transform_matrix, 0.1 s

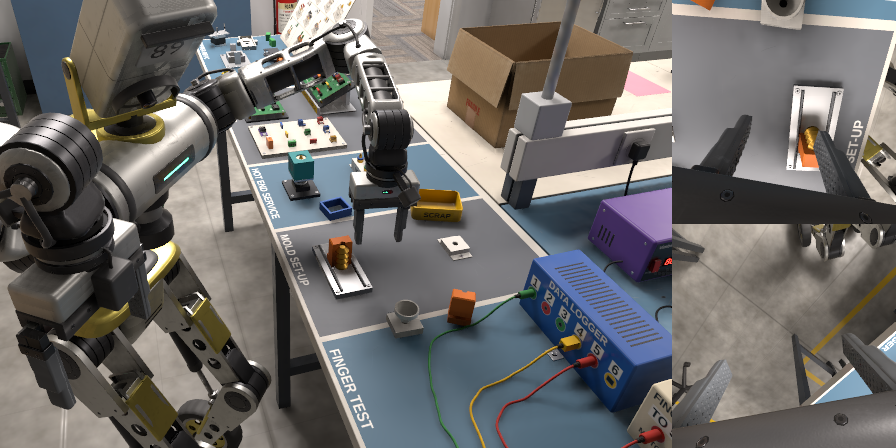R 268 -380 288, 0 0 -100, 0 100 0, 110. L 427 130 111, 0 -1 -100, -88 -47 1, 63. Base. Camera 588 -675 723, -23 78 -59, 95 32 4
right matrix: -1.000 -0.001 0.000 0.268 -0.001 1.000 0.000 -0.380 0.000 0.000 -1.000 0.288; gripper: 0.110
left matrix: 0.468 -0.884 -0.002 0.427 -0.884 -0.468 -0.013 0.130 0.010 0.008 -1.000 0.111; gripper: 0.063
base: 0.000 0.000 0.000

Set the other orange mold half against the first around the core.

right matrix: -1.000 -0.001 0.000 0.268 -0.001 1.000 0.001 -0.380 0.000 0.001 -1.000 0.288
left matrix: 0.350 -0.937 0.001 0.481 -0.937 -0.350 -0.009 0.117 0.008 0.002 -1.000 0.113
